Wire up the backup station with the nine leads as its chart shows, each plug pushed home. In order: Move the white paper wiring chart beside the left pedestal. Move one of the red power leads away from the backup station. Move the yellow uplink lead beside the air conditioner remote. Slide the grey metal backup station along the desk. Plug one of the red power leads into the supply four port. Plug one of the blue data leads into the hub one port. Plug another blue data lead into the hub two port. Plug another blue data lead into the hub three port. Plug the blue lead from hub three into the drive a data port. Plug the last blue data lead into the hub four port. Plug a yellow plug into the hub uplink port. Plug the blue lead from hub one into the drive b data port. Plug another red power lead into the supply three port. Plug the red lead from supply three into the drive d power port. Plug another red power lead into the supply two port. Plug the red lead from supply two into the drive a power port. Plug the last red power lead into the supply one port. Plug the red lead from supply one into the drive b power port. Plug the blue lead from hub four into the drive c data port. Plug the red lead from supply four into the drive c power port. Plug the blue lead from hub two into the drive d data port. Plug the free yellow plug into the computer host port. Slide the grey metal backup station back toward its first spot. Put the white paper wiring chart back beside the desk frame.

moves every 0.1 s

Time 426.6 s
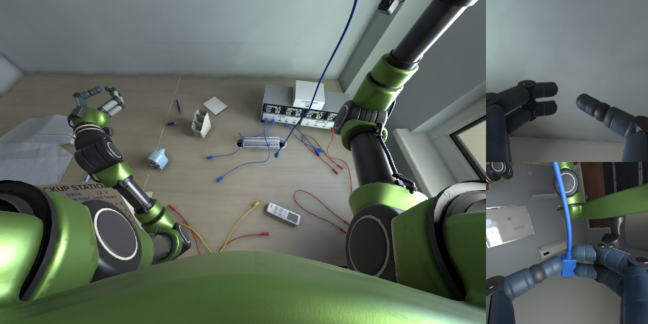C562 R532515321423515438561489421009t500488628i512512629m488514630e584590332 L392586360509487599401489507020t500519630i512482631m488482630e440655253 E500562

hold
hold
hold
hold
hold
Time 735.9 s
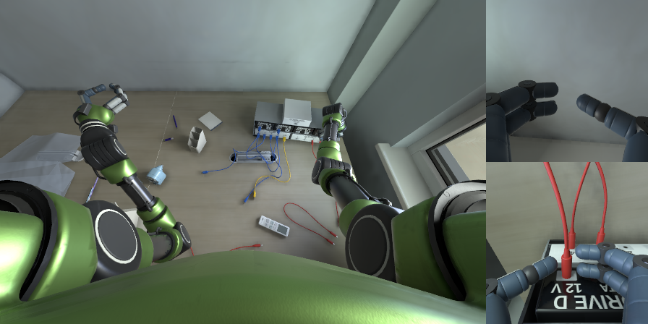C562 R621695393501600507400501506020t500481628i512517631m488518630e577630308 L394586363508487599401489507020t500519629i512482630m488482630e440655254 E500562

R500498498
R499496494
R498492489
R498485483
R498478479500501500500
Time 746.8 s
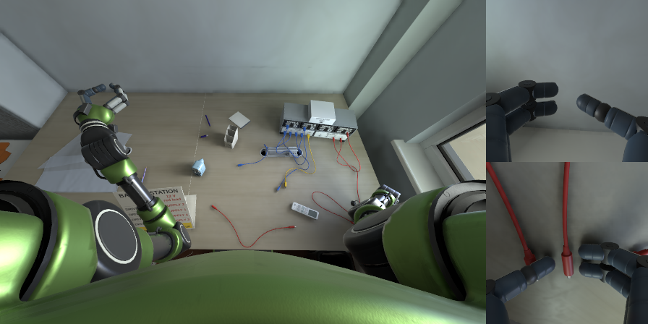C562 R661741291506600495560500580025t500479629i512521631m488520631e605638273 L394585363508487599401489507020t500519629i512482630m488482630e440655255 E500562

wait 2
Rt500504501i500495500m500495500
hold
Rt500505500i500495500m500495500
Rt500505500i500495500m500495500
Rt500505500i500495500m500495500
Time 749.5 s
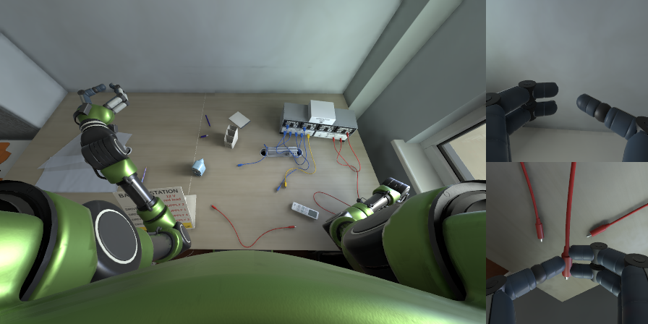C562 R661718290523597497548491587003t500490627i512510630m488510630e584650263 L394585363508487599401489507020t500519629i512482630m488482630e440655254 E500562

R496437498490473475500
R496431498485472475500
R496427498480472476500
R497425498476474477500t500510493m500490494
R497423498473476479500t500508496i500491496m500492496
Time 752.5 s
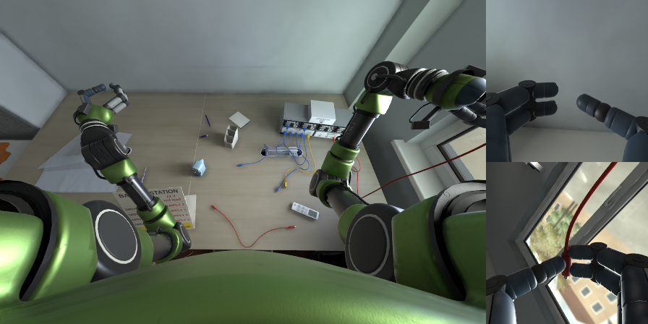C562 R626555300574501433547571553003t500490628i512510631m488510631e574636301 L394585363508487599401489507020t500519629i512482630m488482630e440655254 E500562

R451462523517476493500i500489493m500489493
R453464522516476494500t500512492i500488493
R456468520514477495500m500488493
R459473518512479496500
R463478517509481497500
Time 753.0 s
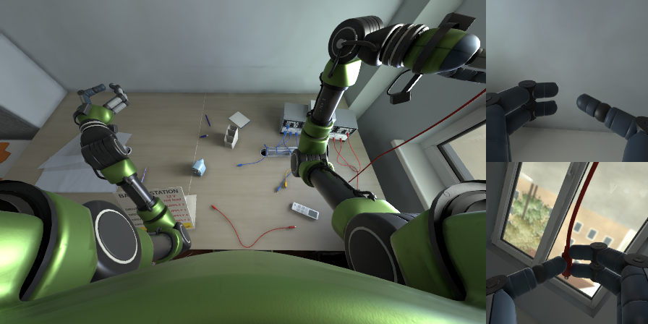C562 R603538312595507469524548584002t500491627i512510631m488510631e555624316 L394586363508487599401489507020t500519629i512482630m488482630e441655254 E500562

R468486514505485498500
R474494511502488499500
R478499509501490500500
R481500509500491500500
R482500508500493500500
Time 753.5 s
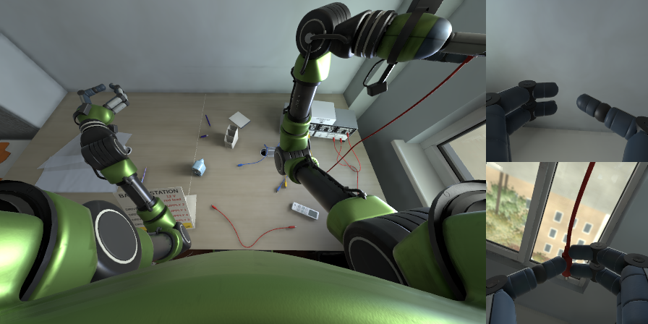C562 R590535318599507489507544590002t500491627i512510631m488510631e541622317 L394586363508487599401489507020t500519629i512482630m488482630e441655254 E500562

R484500507499494500500
R490500504
R496500501500498500500
hold
hold
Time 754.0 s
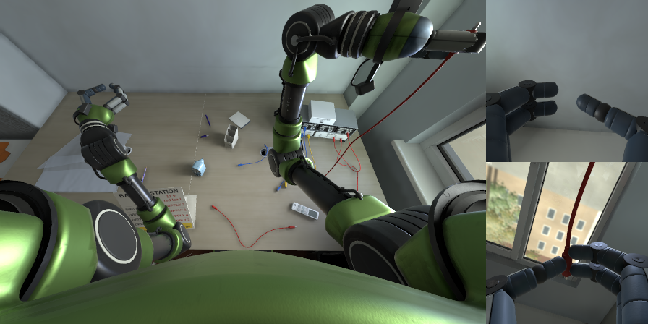C562 R586535321600506495502544590002t500491627i512510631m488510631e537622316 L395586363508487599401489507020t500519629i512482630m488482630e441655254 E500562

hold
hold
R502499498
hold
hold
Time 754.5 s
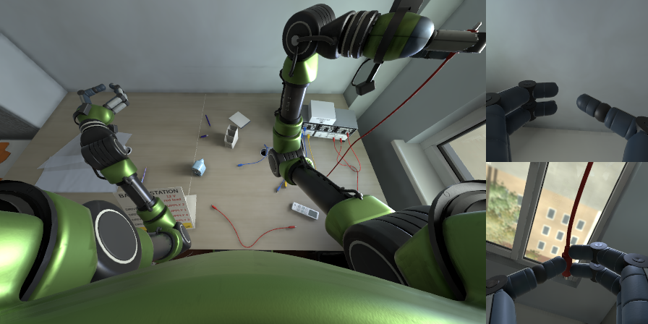C562 R586535321600506495502544590002t500491627i512510631m488510631e537622316 L394586363508487599401489507020t500519629i512482630m488482630e441655254 E500562

hold
R501500498
hold
R501500498
hold
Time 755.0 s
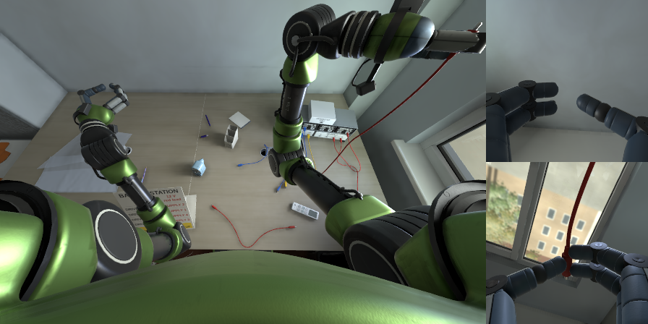C562 R586535321600506495502544590002t500491627i512510631m488510631e537622316 L394586363508487599401489507020t500519629i512482630m488482630e441655254 E500562

B501497501
B503488504
B507475509
B510462513
B513452516
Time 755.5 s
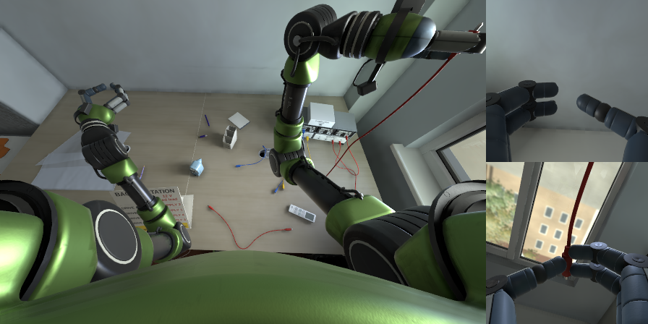C562 R587534321600506495502544590002t500491627i512510631m488510631e543622318 L396586363508487599401489507020t500519629i512482630m488482630e446655255 E500562

B515445518
B516442519
B517441520
B519441522
B515451518
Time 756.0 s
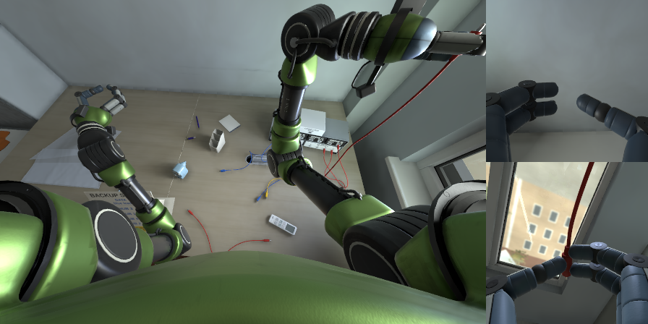C562 R585536318600507495502544590002t500491627i512510631m488510631e532621313 L393585360508487599401488507020t500519629i512482630m488482630e437655250 E500562

B509463513
B506475508
B503488503
hold
hold
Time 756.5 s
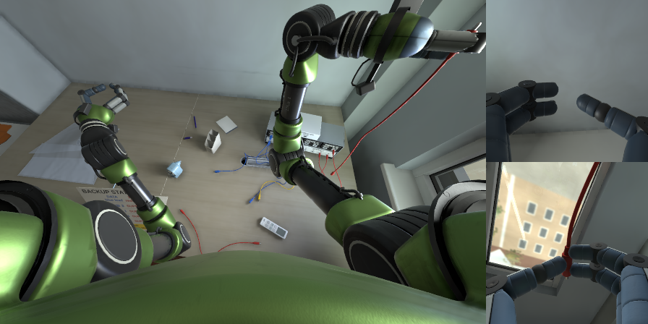C562 R586536321600507495502544590002t500491627i512510631m488510631e535622315 L394585363508487599401488507020t500519629i512482630m488482630e438655253 E500562

hold
hold
hold
hold
hold
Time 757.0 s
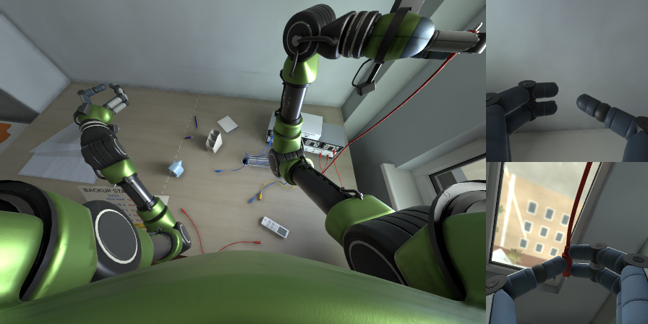C562 R586535321600506495502544590002t500491627i512510631m488510631e538622317 L395586363508487599401489507020t500519629i512482630m488482630e441655255 E500562

hold
hold
hold
hold
hold
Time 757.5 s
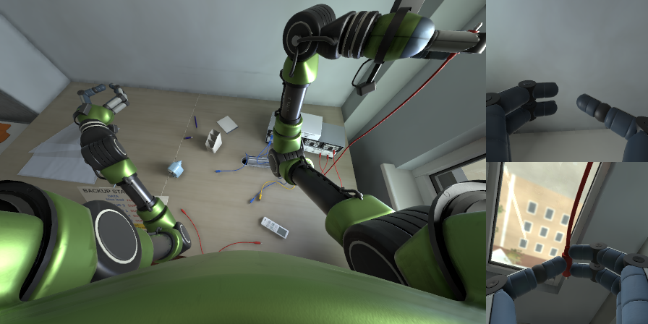C562 R586535321600506495502544590002t500491627i512510631m488510631e538622316 L395586363508487599401489507020t500519629i512482630m488482630e441655254 E500562

hold
hold
hold
R501502498 L500501498
R500507498e500508500 L500506498e500507501
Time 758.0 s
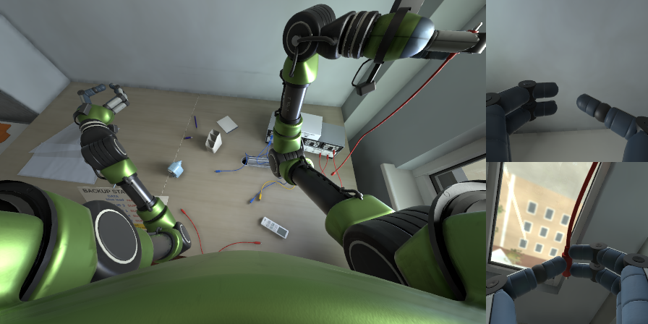C562 R586535321600506495502544590002t500491627i512510631m488510631e537622316 L394586363508487599401489507020t500519629i512482630m488482630e441655254 E500562

R501515498e500515501 L501515498e499516501
R501523499e500523500 L501523499e500523501
R501529499e501528498 L501529500e502525498
R501529499e501529497 L501529499e502525497
R501527498e501527498 L501526498e501525499
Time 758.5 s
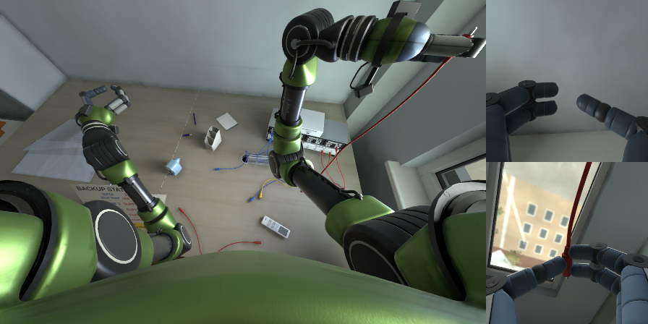C562 R586537321600506495502544590002t500491627i512510631m488510631e538624315 L394587363508487599401489507020t500519629i512482630m488482630e441656253 E500562

R501525498e500526499 L501524498e500525500
R501524498e500525500 L501523498e499525501
R501524499e500525500 L501524499e499525501
R501524499e500524501 L501524499e499525501
R501525499e500525500 L500524499e499525501
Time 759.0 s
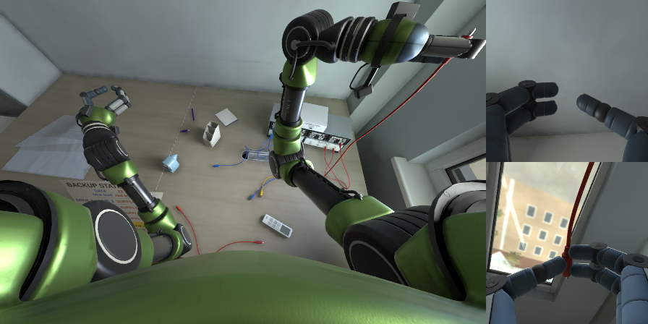C562 R586537321600506495502544590002t500491627i512510631m488510631e538623315 L395587363508487599401489507020t500519629i512482630m488482630e441655253 E500562

R501524498e500524501 L500523499e499525502
R501520498e499521503 L500519499e497524505
R501512498e499514505 L501512499e497519506
hold
hold
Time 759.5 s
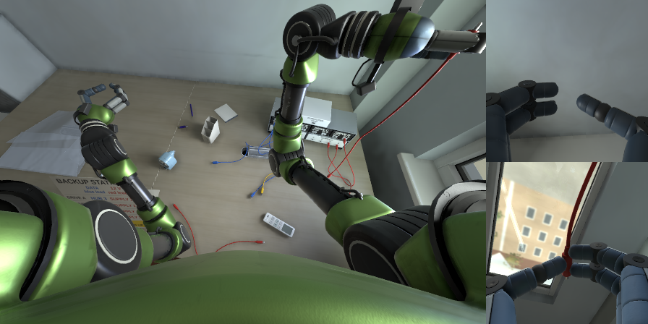C562 R586535321600506495502544590002t500491627i512510631m488510631e537622316 L394586363508487599401489507020t500519629i512482630m488482630e440655254 E500562

hold
hold
hold
hold
hold
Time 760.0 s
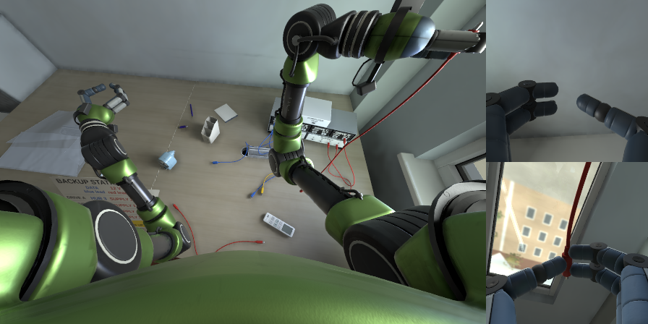C562 R586535321600506495502544590002t500491627i512510631m488510631e537622316 L395586363508487599401489507020t500519629i512482630m488482630e441655254 E500562

hold
hold
hold
hold
hold
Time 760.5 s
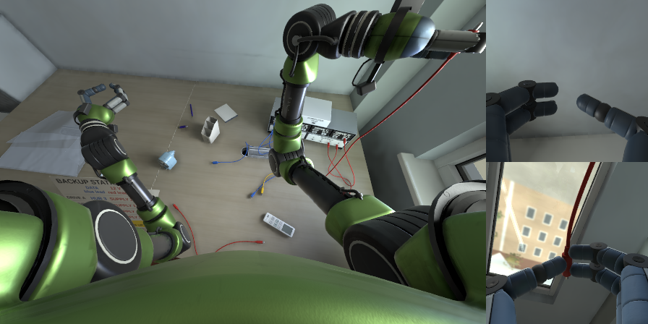C562 R586535321600506495502544590002t500491627i512510631m488510631e537622316 L395586363508487599401489507020t500519629i512482630m488482630e441655254 E500562

hold
hold
hold
hold
hold
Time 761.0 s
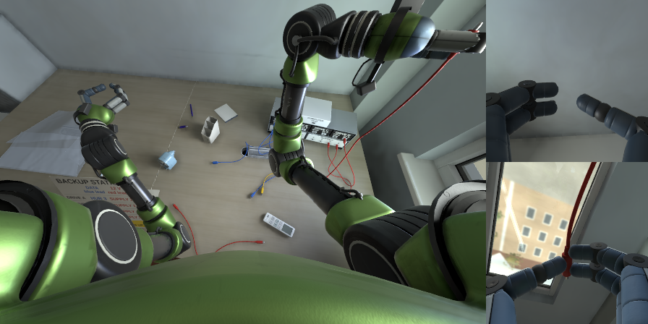C562 R586535321600506495502544590002t500491627i512510631m488510631e537622316 L395586363508487599401489507020t500519629i512482630m488482630e441655254 E500562

hold
hold
hold
hold
hold
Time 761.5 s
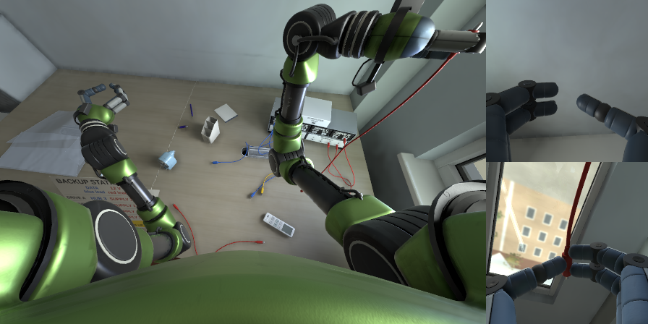C562 R586535321600506495502544590002t500491627i512510631m488510631e537622316 L395586363508487599401489507020t500519629i512482630m488482630e441655254 E500562

hold
hold
hold
hold
hold
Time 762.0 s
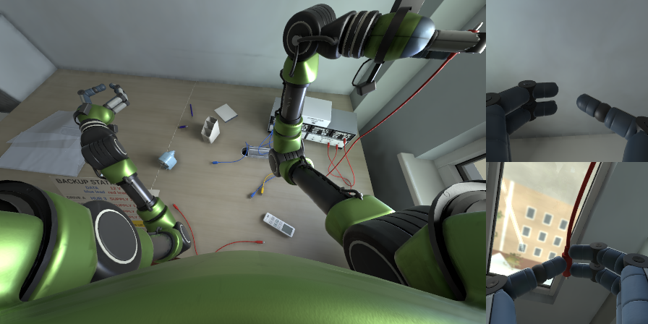C562 R586535321600506495502544590002t500491627i512510631m488510631e537622316 L395586363508487599401489507020t500519629i512482630m488482630e441655254 E500562

hold
hold
hold
hold
hold
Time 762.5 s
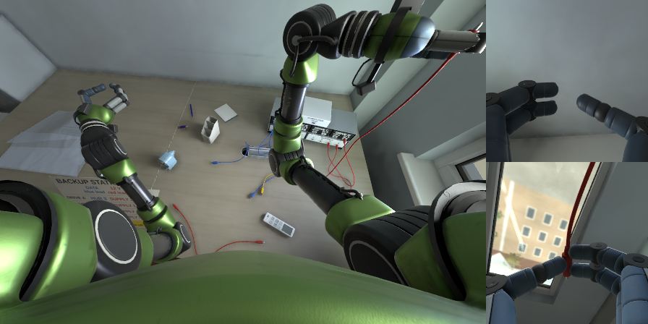C562 R586535321600506495502544590002t500491627i512510631m488510631e537622316 L395586363508487599401489507020t500519629i512482630m488482630e441655254 E500562

hold
hold
hold
hold
hold
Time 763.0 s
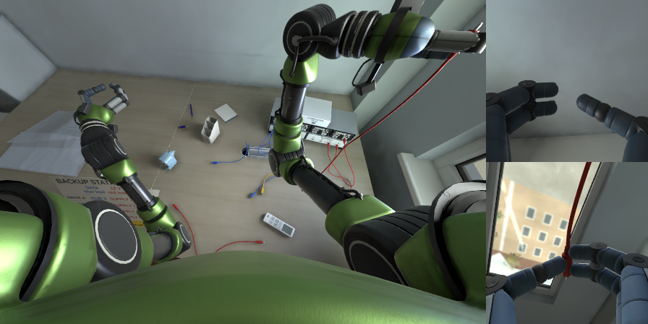C562 R586535321600506495502544590002t500491627i512510631m488510631e537622316 L395586363508487599401489507020t500519629i512482630m488482630e441655254 E500562

hold
hold
hold
hold
hold
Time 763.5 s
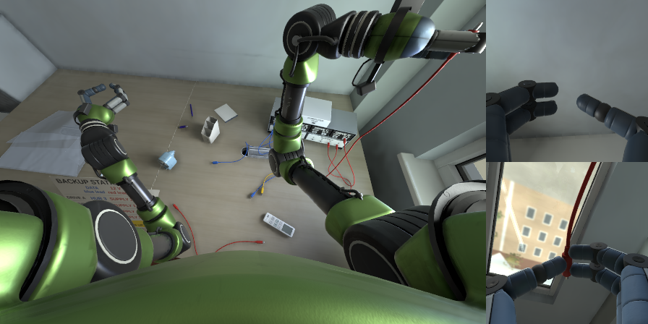C562 R586535321600506495502544590002t500491627i512510631m488510631e537622316 L395586363508487599401489507020t500519629i512482630m488482630e441655254 E500562

hold
hold
hold
hold
hold
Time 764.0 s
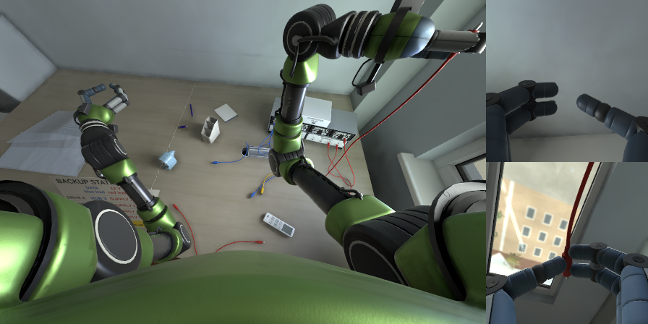C562 R586535321600506495502544590002t500491627i512510631m488510631e537622316 L395586363508487599401489507020t500519629i512482630m488482630e441655254 E500562

hold
hold
hold
hold
hold
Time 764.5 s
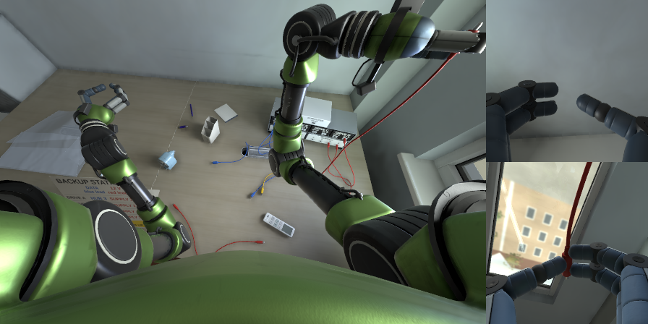C562 R586535321600506495502544590002t500491627i512510631m488510631e537622316 L395586363508487599401489507020t500519629i512482630m488482630e441655254 E500562

hold
hold
hold
hold
hold
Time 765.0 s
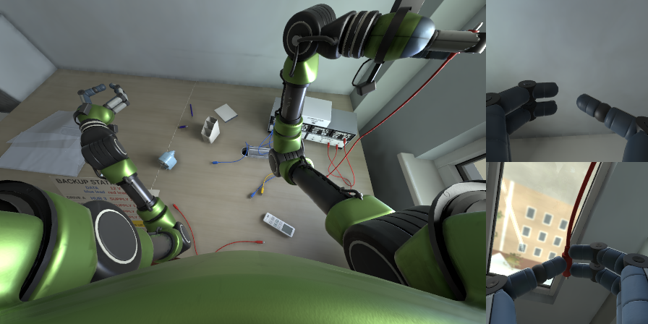C562 R586535321600506495502544590002t500491627i512510631m488510631e537622316 L395586363508487599401489507020t500519629i512482630m488482630e441655254 E500562

hold
hold
hold
hold
R499513499501499500500
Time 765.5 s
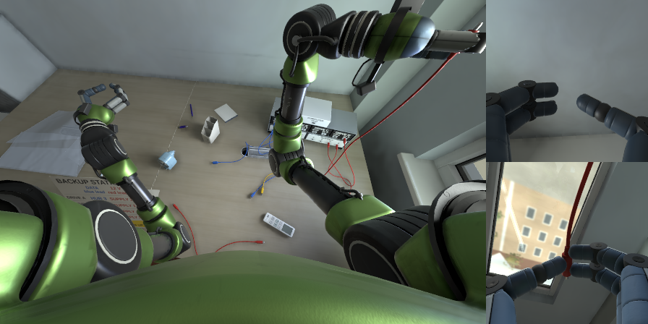C562 R586535321600506495502544590002t500491627i512510631m488510631e537622316 L395586363508487599401489507020t500519629i512482630m488482630e441655254 E500562

R497528500
R495542500501498501500
R495551500501498501500
R495558501499498500500
R495562502496499499500
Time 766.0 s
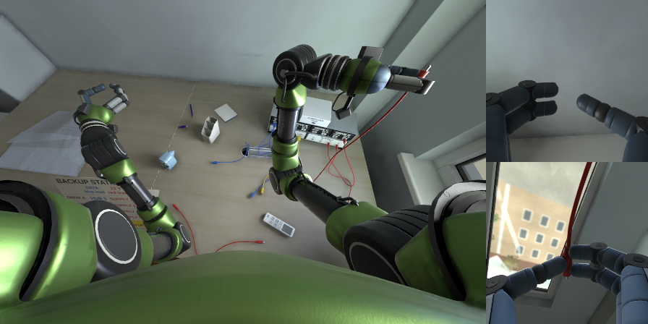C562 R584554321600506498499543590002t500491627i512510631m488510631e540635303 L395586363508487599401489507020t500519629i512482630m488482630e441655254 E500562

R498563506489502497500
R502564512482504496500
R508566520474505495500
R513568525470505495500
R518567528471502500500
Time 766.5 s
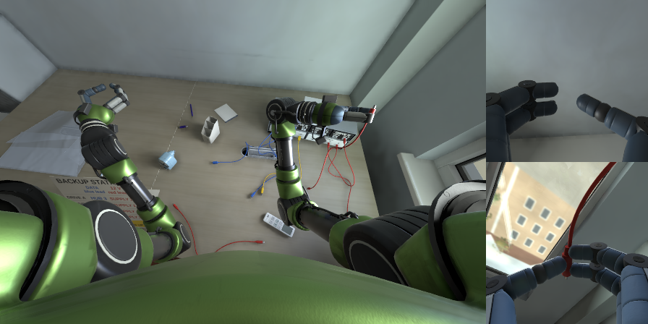C562 R585583329600497492508568573002t500491627i512510631m488510631e548649280 L395586363508487599401489507020t500519629i512482630m488482630e441655254 E500562

R520565530475497507500
R521562530482490517500 L500499498
R521560531488485526500
R520559533493483533500
R520559535495482537500
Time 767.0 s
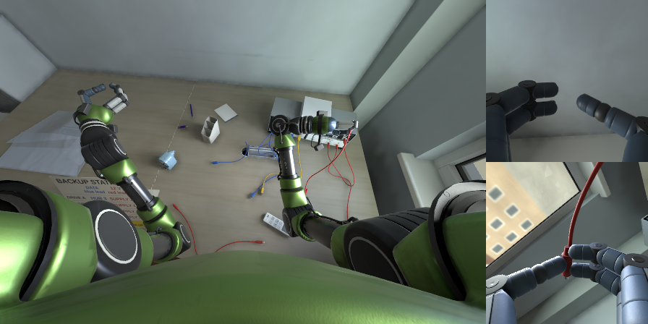C562 R595612343598521505479584550002t500491627i512510631m488510631e551652273 L394586363508487599401489507020t500519629i512482630m488482630e441655254 E500562

R520559537496484539500
R520560538496485539500
R521560539496488539500
R521560540496489539500
R522559541495491540500
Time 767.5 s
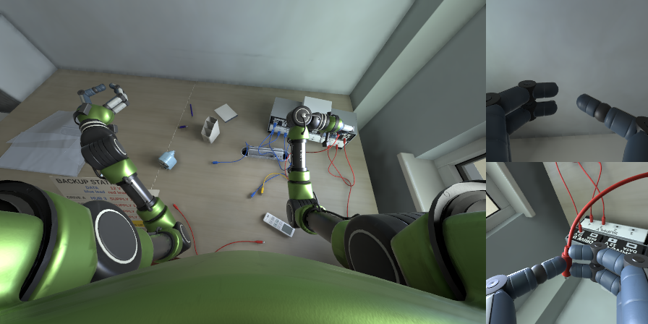C562 R603642361566572518427559535002t500491627i512510631m488510631e556650280 L394586363508487599401489507020t500519629i512482630m488482630e440655254 E500562

R523558541495493540500
R523556540494495539500
R522554537493496537500
R518551530494497531500
R513549521496499523500
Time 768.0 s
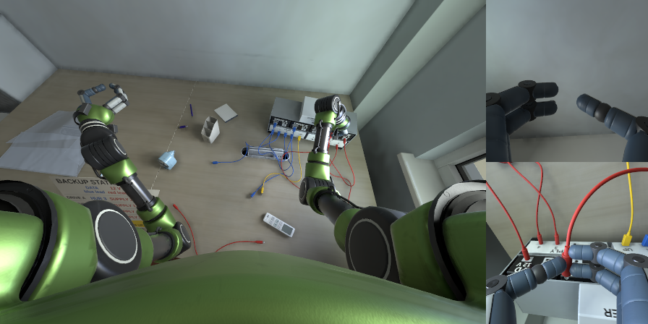C562 R611667377519597511405516525002t500491627i512510631m488510631e568641296 L394586363508487599401489507020t500519629i512482630m488482630e440655254 E500562

R508550512498500514500
R503551506
R501551502
R500549500
R500543499
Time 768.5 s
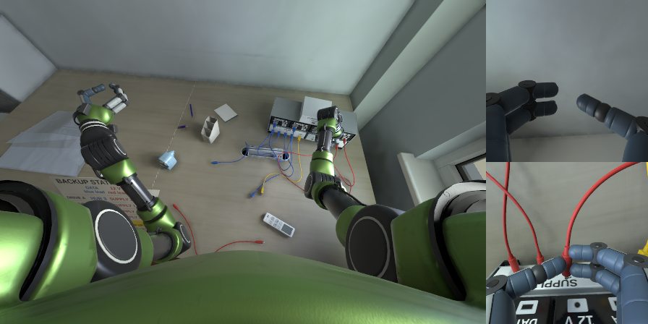C562 R613693381503600508403501525002t500491627i512510631m488510631e571639298 L394585363508487599401489507020t500519629i512482630m488482630e440655254 E500562

R499535499
R499521499
R499509499
hold
hold
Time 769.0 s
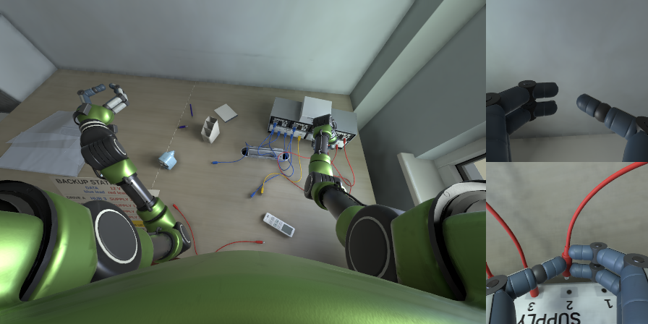C562 R613703381503600508403501525002t500491627i512510631m488510631e571639298 L394585363508487599401489507020t500519629i512482630m488482630e440655254 E500562

hold
hold
hold
R499498500
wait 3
R502500504499495501500
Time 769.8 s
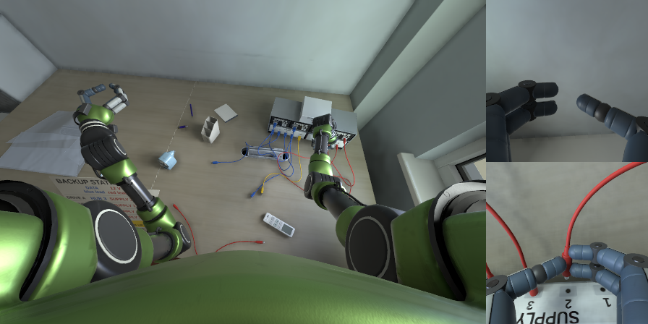C562 R612703381503600508403501524002t500491627i512510631m488510631e571639298 L394585363508487599401489507020t500519629i512482630m488482630e440655254 E500562

R504501508498491501500
R505501511499491501500
R504500511
R503499509
R503498508
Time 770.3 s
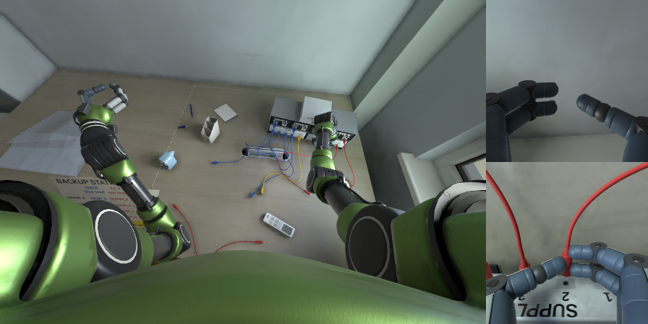C562 R614704386501600507401500515002t500491627i512510631m488510631e573635302 L394586363508487599401489507020t500519629i512482630m488482630e440655254 E500562

R502499506
R502499505
R502499505
R502499504
R502498505
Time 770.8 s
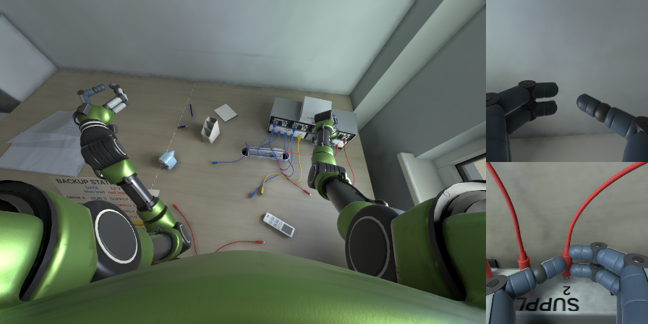C562 R615704389501600507401500515002t500491626i512510631m488510631e574633306 L394585363508487599401489507020t500519629i512482630m488482630e440655254 E500562

R502498506501500499500
R502498507503500499500
R502499508504500499500
R503498509504500499500
R503498510504500499500
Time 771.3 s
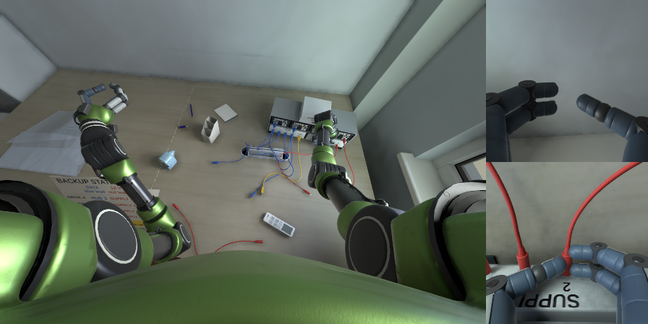C562 R616704391502600510401500515002t500491626i512511631m488510631e574633307 L394585363508487599401489507020t500519629i512482630m488482630e440655255 E500562

R503498510
R503498509
R503498510
hold
R503498509
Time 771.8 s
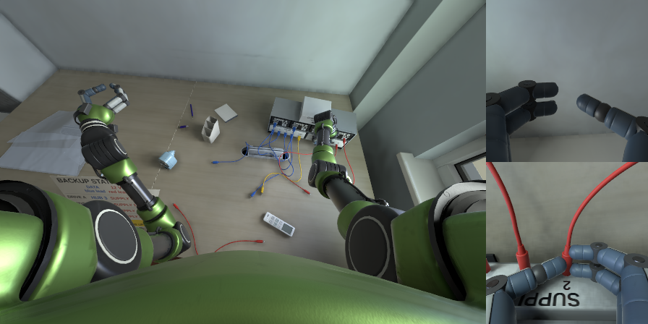C561 R616704392502599511401501515002t500491626i512511631m488510631e574632308 L394585364508486599401489507020t500519629i512482630m488482630e441655256 E500562

hold
hold
R502498506
R501498502
R500498499
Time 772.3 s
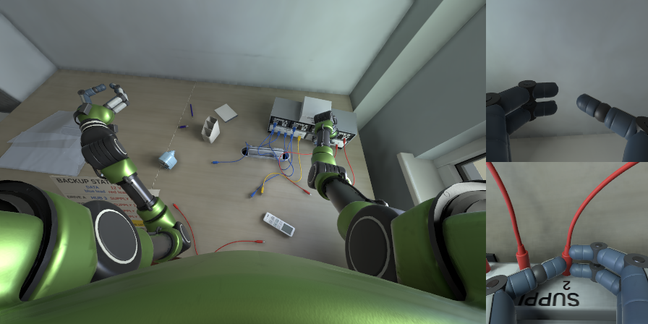C562 R616704391502599512401501515002t500491626i512511631m488510631e574633306 L394586363508487599401489507020t500519629i512482630m488482630e440655255 E500562

R499498496
R499498496
hold
Rt500510494i500489494m500489493
Rt500512493i500488493m500488493
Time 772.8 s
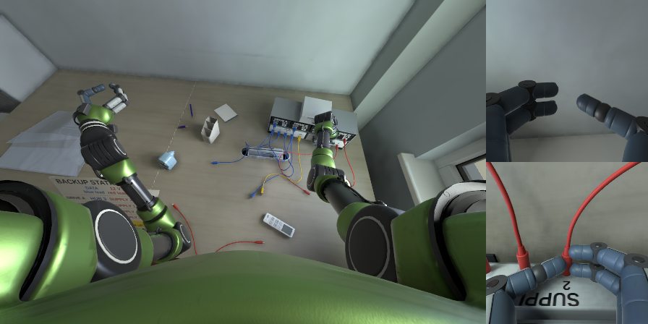C562 R615704390502599512401500515002t500491627i512510631m488510631e573634303 L394585363508487599401489507020t500519629i512482630m488482630e440655254 E500562

R499499497
R500499499
Rm500488492
hold
hold
R500499499
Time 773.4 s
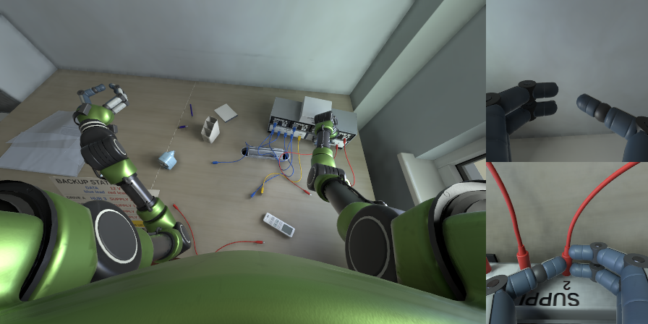C562 R615704390502599512401501515002t500491627i512510631m488510631e573634304 L394585363508487599401489507020t500519629i512482630m488482630e440655254 E500562

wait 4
Rt500509494i500490494m500490493
Rt500501499i500497497m500498497
Rt500492502i500506499m500506499
Rt500490503i500508500m500509500
Rt500490503i500508500m500509500
Rm500505500
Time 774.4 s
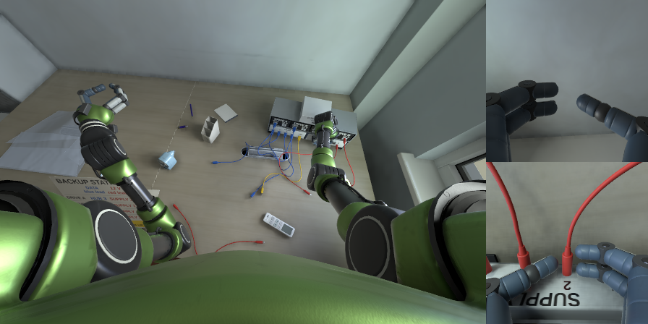C562 R616704390502599512401501515020t500481630i512518631m488518631e573634304 L394585363508487599401489507020t500519629i512482630m488482630e440655254 E500562

Rt500498500i500502500
hold
R499497496i500499500
R497494490
R495487484
R494479480
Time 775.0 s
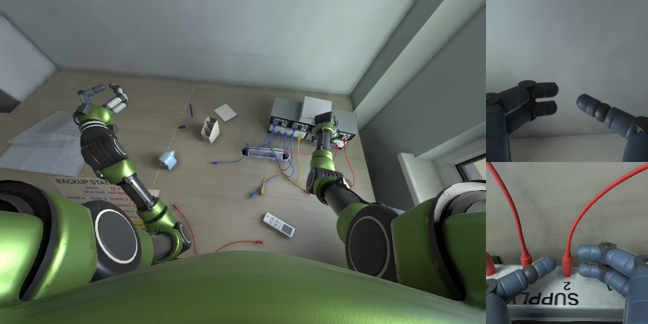C562 R615702387502599512401501515022t500480629i512518630m488519630e572637301 L394586363508487599401489507020t500519629i512482630m488482630e440655254 E500562

R495467481
R496454483
R498442487501501500500
R499435490503501500500
R503431491510501500500
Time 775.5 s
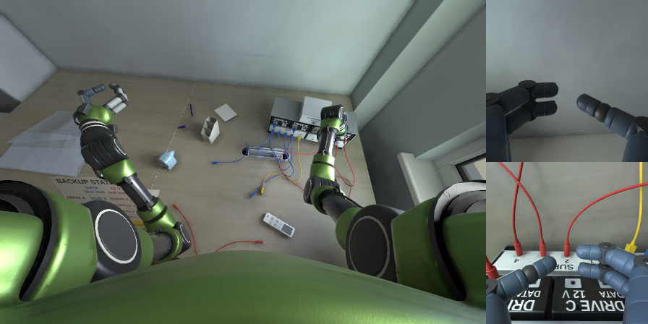C562 R613684381503599513401501516022t500480629i512518630m488519630e570641294 L394586363508487599401489507020t500519629i512482630m488482630e440655254 E500562

R506429490519501501500
R507428487527500501500
R506427484534498501500
R502427483538496499500
R497427484540494498500
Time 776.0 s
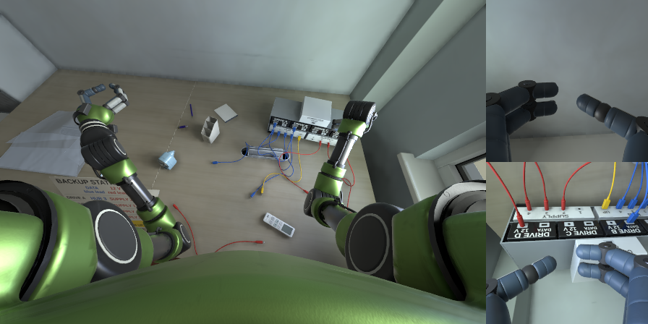C562 R615648376501585553401493513022t500480629i512518630m488519630e571647282 L394585363508487599401489507020t500519629i512482630m488482630e440655254 E500562

R493426487541492497500
R490426488541490495500
R489427488541490494500
R489427487541491494500
R491429484540492494500
